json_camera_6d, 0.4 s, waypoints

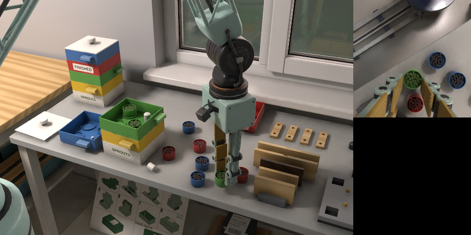R 131 141 1051, 4 85 53, -41 -46 78, 41. Base. Camera 739, -3 -85 -52
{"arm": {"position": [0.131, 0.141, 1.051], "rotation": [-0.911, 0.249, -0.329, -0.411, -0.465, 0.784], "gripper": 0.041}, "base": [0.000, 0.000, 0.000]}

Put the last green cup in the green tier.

{"arm": {"position": [0.020, 0.032, 1.068], "rotation": [-0.935, 0.215, -0.284, -0.354, -0.478, 0.804], "gripper": 0.037}, "base": [0.000, 0.000, 0.000]}
